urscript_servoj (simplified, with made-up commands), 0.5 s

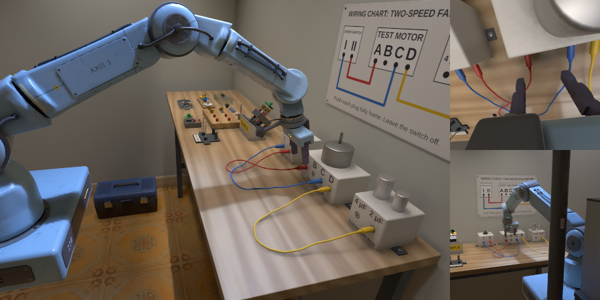R joints -16 59 -12 61 -3 53 -10, 764 122 96, 25 1 -97, 0 -100 -1, 54. Torso joints 523. Camera 365 -526 439, 25 87 -43, 97 -26 3
servoj([-0.2781, 1.0351, -0.2106, 1.0720, -0.0511, 0.9307, -0.1715])
rq_move(65)
set_torso([0.523])

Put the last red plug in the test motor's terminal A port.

servoj([-0.3302, 0.8081, -0.2181, 1.4041, -0.0330, 0.8117, -0.1354])
rq_move(0)
